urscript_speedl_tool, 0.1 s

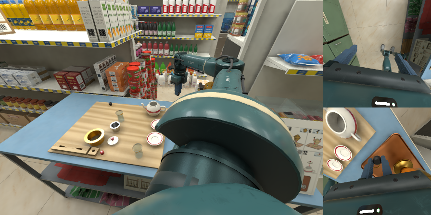R 105 402 676, 0 100 0, 66 0 75, 23. L -545 251 -223, 0 100 0, 45 0 89, 110. Base. Head -63 38. Camera 1384, 0 62 79, 100 0 0

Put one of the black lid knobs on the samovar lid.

speedl(in_tool([-0.134, 0.061, -0.187, -0.02, 0.01, -1.43]), a=5) # right
rq_move(223) # right
speedl(in_tool([0.000, 0.000, 0.000, 0.00, 0.00, 0.00]), a=5) # left
rq_move(0) # left
set_base([0.000, 0.000, 0.00])
set_head([0.00, 0.00])
